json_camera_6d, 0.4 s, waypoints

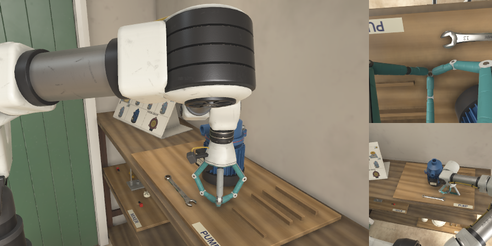R 89 234 779, -1 95 31, 10 -31 95, 9, tips 0 -12 166, 9 6 167, -9 5 167. Camera 460, 1 -95 -31
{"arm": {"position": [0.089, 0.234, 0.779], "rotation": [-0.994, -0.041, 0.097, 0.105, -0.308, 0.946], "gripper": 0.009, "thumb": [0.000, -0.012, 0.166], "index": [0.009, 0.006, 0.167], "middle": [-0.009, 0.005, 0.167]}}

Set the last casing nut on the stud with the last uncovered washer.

{"arm": {"position": [0.105, 0.072, 0.779], "rotation": [-0.993, -0.110, 0.031, 0.072, -0.392, 0.917], "gripper": 0.000, "thumb": [0.000, -0.009, 0.165], "index": [0.006, 0.003, 0.165], "middle": [-0.005, 0.003, 0.165]}}
